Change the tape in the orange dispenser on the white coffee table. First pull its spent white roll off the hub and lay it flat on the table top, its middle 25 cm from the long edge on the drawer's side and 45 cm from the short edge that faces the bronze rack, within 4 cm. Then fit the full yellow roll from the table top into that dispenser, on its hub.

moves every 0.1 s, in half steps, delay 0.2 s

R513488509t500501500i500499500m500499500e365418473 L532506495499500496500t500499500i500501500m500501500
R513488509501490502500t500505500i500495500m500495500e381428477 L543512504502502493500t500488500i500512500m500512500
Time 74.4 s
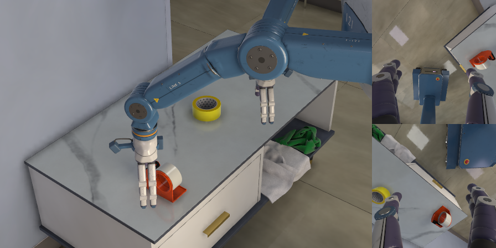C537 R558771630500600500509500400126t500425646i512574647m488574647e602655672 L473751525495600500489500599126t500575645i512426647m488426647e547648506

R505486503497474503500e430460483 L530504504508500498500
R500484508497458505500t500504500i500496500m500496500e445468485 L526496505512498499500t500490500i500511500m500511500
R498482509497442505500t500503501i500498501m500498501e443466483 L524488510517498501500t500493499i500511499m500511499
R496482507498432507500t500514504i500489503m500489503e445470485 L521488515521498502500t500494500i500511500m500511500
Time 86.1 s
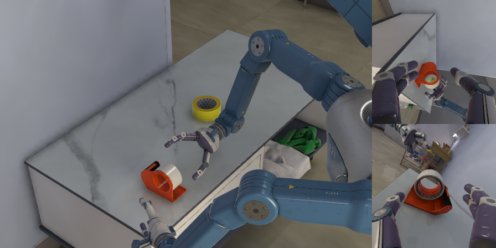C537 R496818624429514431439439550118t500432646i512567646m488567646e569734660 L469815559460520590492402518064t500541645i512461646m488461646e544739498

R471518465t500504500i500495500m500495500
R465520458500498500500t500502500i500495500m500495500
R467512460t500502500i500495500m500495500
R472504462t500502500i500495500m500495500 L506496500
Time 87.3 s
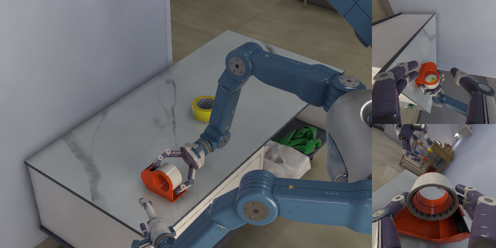C537 R484823610430513430439439550087t500445645i512549646m488549646e550737643 L469815559460520590492402518064t500541645i512461646m488461646e544739498

Rt500500501i500495500m500499500
Rt500507500i500495500m500495500
Rt500521499i500486499m500485499
Rt500534496i500476497m500475497
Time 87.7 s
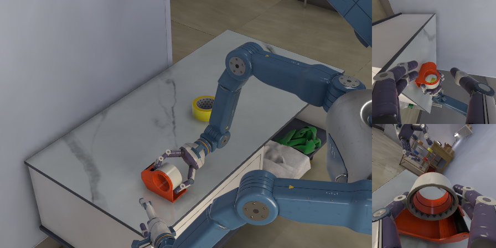C537 R484823610430513430439438550082t500446646i512545646m488546646e550737643 L469815559460520590492402518064t500541645i512461646m488461646e544739498

Rt500536495i500473496m500472496
Rt500537493i500471495m500470495
Ri500471495
hold
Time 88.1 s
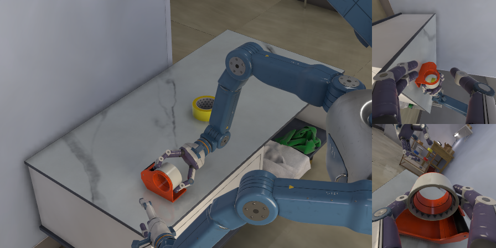C537 R484823610430513430439439550077t500450645i512544646m488545646e550737643 L469815559460520590492402518064t500541645i512461646m488461646e544739498

hold
R501498498
R495498485502496499500
R489498470502494499500
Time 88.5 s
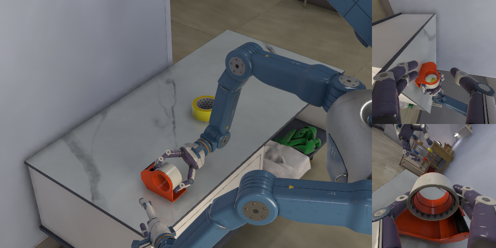C537 R484823610430513430439439550077t500450645i512544646m488545646e550737643 L469815559460520590492402518064t500541645i512461646m488461646e544739498

R486498458500492500500
R484498453500490500500
R482498453500488500500
R482498453500490500500
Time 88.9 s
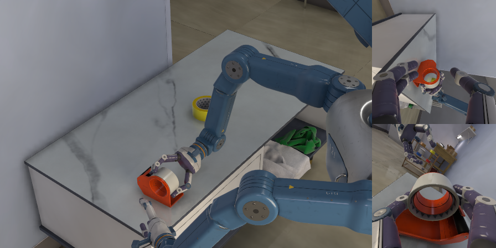C537 R481823602433513427436438546077t500450645i512544646m488545646e547737638 L469815559460520590492402518064t500541645i512461646m488461646e544739498

R483498451500490500500
R481498451502490499500
R482498453502490499500
R483498455500490500500
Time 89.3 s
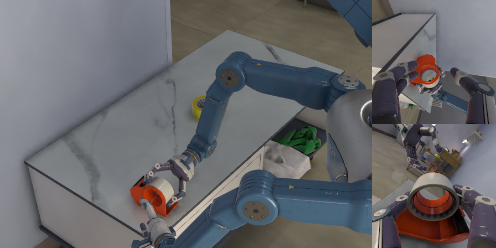C537 R476823592440513421433438541077t500450645i512544646m488545646e541738630 L469815559460520590492402518064t500541645i512461646m488461646e544739498

R487498464500492500500
R492500473500494500500
R495506485498498501500
R500514494495500504500
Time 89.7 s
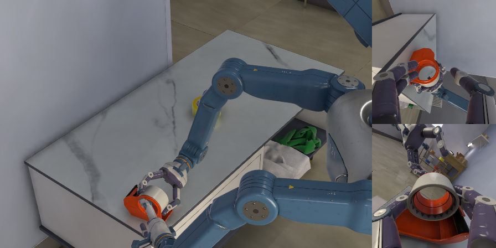C537 R473823583445514418430438536077t500450645i512544646m488545646e538739623 L469815559460520590492402518064t500541645i512461646m488461646e544739498

R504518501493500504500
R506518507494500502500
R510518514t500534494i500468494m500467494 L504498501500500500500
R515516523t500534494i500469495m500468495
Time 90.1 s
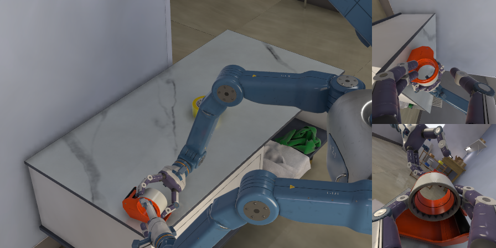C537 R472824581446508416431438538077t500452645i512546647m488547646e537744620 L469814559460520590492402518064t500541645i512461646m488461646e544739498

R517516530
R518514534 L503498503500500500500
R521510536505502496500
R522504539507502494500
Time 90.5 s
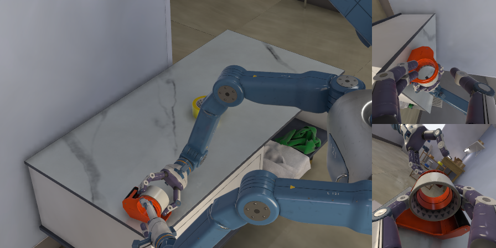C537 R474824584446507416432438539077t500452645i512547647m488547646e538745621 L469814559460520590492402518064t500541645i512461646m488461646e544739498

R521496536508500493500 L505498503
R517490530507500496500
R509488518
R506494507
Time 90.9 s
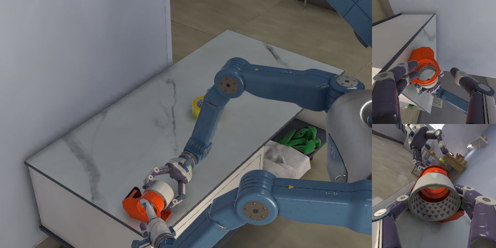C537 R478824592446513417430439537077t500452645i512546647m488547647e540742628 L468815559460520590492402518064t500541645i512461646m488461646e544739498

hold
hold
hold
hold
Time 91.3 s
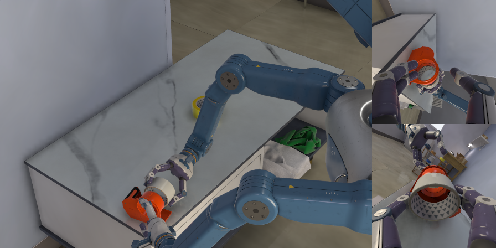C537 R478824593446514417430439536077t500452645i512546647m488547647e541740630 L468815559460520590492402518064t500541645i512461646m488461646e544739498

R505496503
R505494503
hold
hold
hold
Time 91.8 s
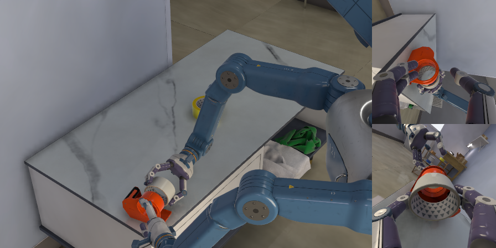C537 R478823593446513417430438536077t500452645i512546647m488547647e542740630 L468815559460520590492402518064t500541645i512461646m488461646e544739498

R511484517504500499500
R518474539510500497500
R521480565522498491500
R522494583537496483500
R522500596546496480500
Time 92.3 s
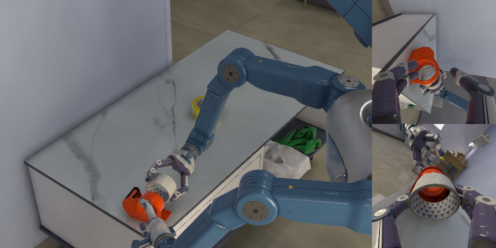C537 R480821597446516418429438534077t500452645i512546647m488547647e544736635 L468815559460520590492402518064t500541645i512461646m488461646e544739498

R522502602550494479500
R524500603551494477500
R525500605553496476500
R525500607554496478500
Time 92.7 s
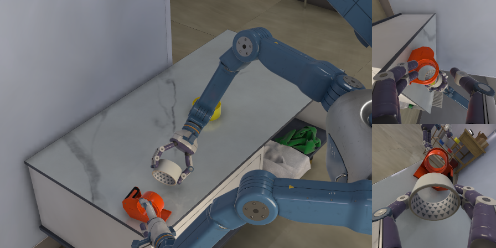C537 R484822616453547426421440513077t500452645i512546647m488547647e557725649 L468815559460520590492402518064t500541645i512461646m488461646e544739498

R527500605552496478500
R526502603553496476500
R527502605553496476500
R526500603553496476500
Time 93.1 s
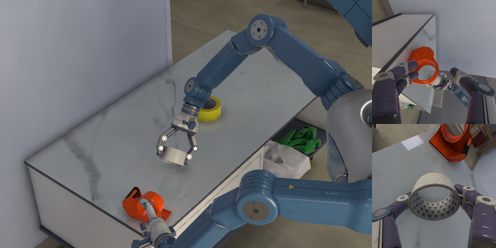C537 R488824638464577448413452490077t500452645i512546647m488547647e568720656 L468815559460520590492402518064t500541645i512461646m488461646e544739498

R527502600553496476500
R526502595551496477500
R525504593552496478500
R524504581544496481500
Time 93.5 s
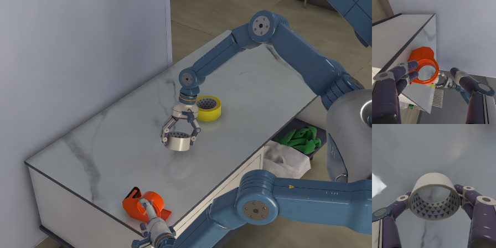C537 R493826660479596480407474473077t500452645i512546647m488547647e568717656 L468815559460520590492402518064t500541645i512461646m488461646e544739498

R521504565537498483500
R516514541524500489500
R512526519513500494500
R510524505
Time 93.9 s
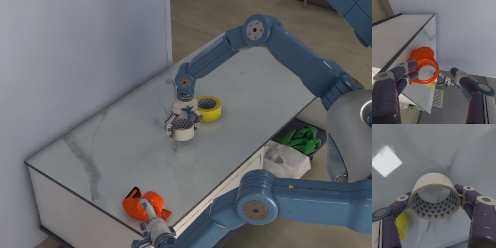C537 R496828679492599510406496465077t500452645i512546647m488547647e563718652 L468815559460520590492402518064t500541645i512461646m488461646e544739498

R509516502504500499500
R508506500
hold
hold
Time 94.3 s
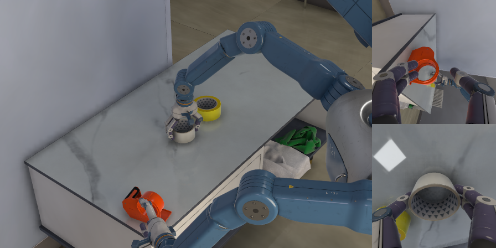C537 R496834681495599516406501465077t500452645i512546647m488547647e558721649 L468815559460520590492402518064t500541645i512461646m488461646e544739498

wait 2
Rt500518499i500484499m500484499
R510494499t500499500i500500501m500500501
R510492499t500498500i500502500m500502500
R508488500t500497500i500504500m500504500
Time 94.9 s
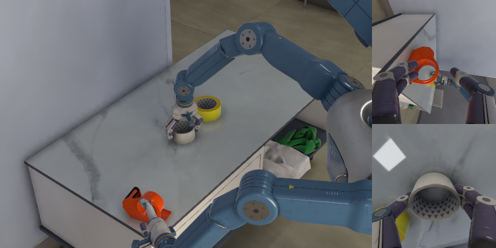C537 R496834681494599516406501465077t500452645i512546647m488547647e558722649 L468815559460520590492402518064t500541645i512461646m488461646e544739498

R508468500t500491500i500510500m500510500
R511446503t500478499i500522499m500522499
R522432519500508500500t500480501i500523500m500518501
R535434540500518500500t500485500i500516499m500513500
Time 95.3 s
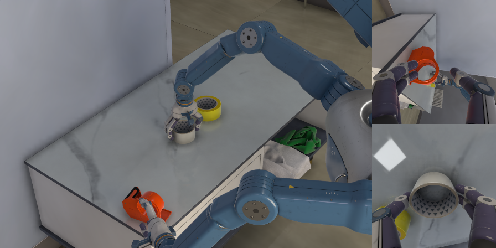C537 R496832681495599516406501465088t500446645i512551647m488552647e559720650 L468815559460520590492402518064t500541645i512461646m488461646e544739498

R554452570502530499500m500506499
R569472594502538499500t500498500m500503499
R573484599499540498500
R571486598501540498500
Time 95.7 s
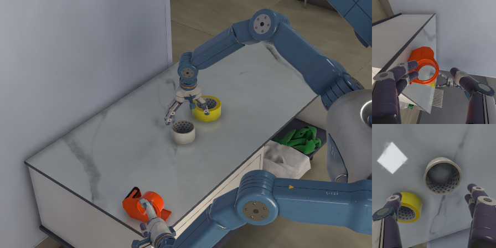C537 R502820690496598517403500477126t500425645i512574647m488572647e571717657 L468815559460520590492402518064t500541645i512461646m488461646e544739498

R562486582502536499500
R553486566502528499500
R541488546502520499500
R529492529502514499500
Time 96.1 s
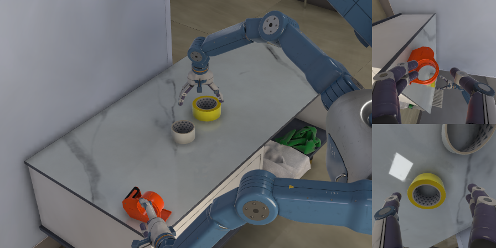C537 R514818711501599516400500505126t500424645i512574647m488573646e577723663 L468815559460520590492402518064t500541645i512461646m488461646e544739498

R520492513502508499500
R514492504
R512492499502502499500
R511494495
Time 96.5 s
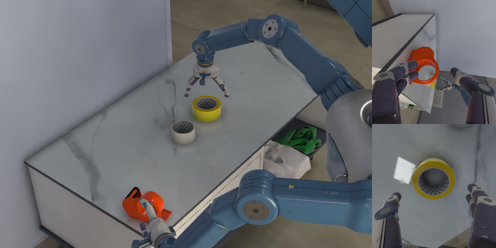C537 R519818719503599516401500516126t500424645i512574647m488573646e577725663 L468815559460520590492402518064t500541645i512461646m488461646e544739498

hold
hold
hold
hold
hold
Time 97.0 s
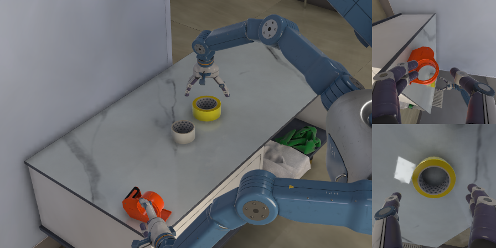C537 R519818719503598517401500517126t500424645i512574647m488573646e577725663 L468815559460520590492402518064t500541645i512461646m488461646e544739498

hold
R510494493
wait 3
R509508495t500505500i500495500m500495500
R507522496
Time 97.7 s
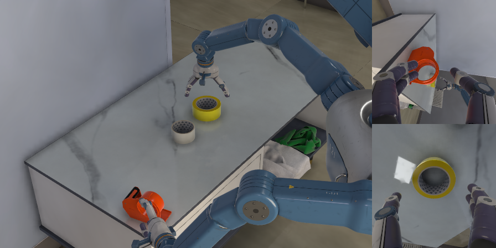C537 R519818719503598517401501517126t500424645i512574647m488573646e577725663 L468815559460520590492402518064t500541645i512461646m488461646e544739498

R507534496t500505500i500495500m500495500
R507538496t500504500i500496500m500495500
R509540495501500502500t500504500i500496500m500495500
R507536496i500496500m500495500
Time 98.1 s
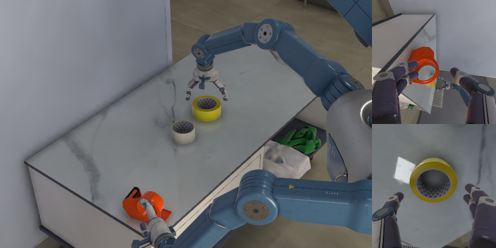C537 R519823719504598517401501517121t500430646i512568647m488568647e573728662 L468815559460520590492402518064t500541645i512461646m488461646e544739498

R509526495t500503500i500496500m500496500
R507516494t500503500i500496500m500496500
R507506494t500503500i500496500m500496500
Rt500503500i500496500m500495500
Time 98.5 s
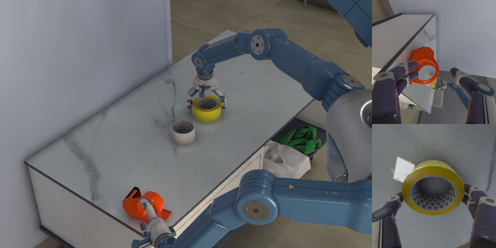C537 R519832719503598517401500517111t500434646i512563647m488562647e568733659 L468815559460520590492402518064t500541645i512461646m488461646e544739498

Rt500498500i500496500m500495500
Rt500498500i500501500m500495500
Rt500508501i500496500
Rt500524502i500486501m500487501
Rt500537500i500475501m500476501
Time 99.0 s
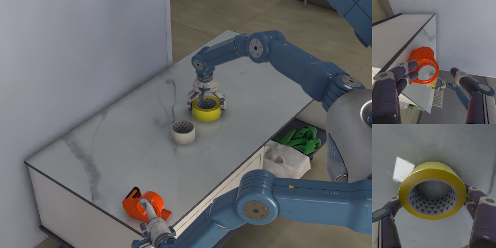C537 R518834719503598517401500517107t500434646i512559647m488557647e567735659 L468815559460520590492402518064t500541645i512461646m488461646e544739498

R509488495t500537499i500471500m500472500
R509470495t500536498i500469500m500469499
R506448492498500501500
R490434467492498507500i500468499 L508494500
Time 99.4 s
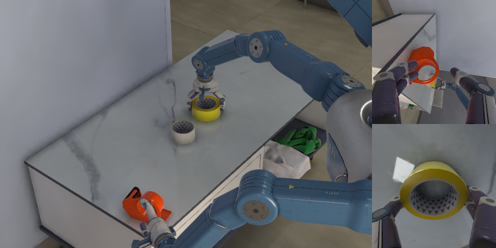C537 R518833719503599517401500517100t500440646i512559647m488557647e568734659 L468815559460520590492402518064t500541645i512461646m488461646e544739498

R470432442484496515500
R460442422477494519500
R455450409469492524500
R455460403468490526500
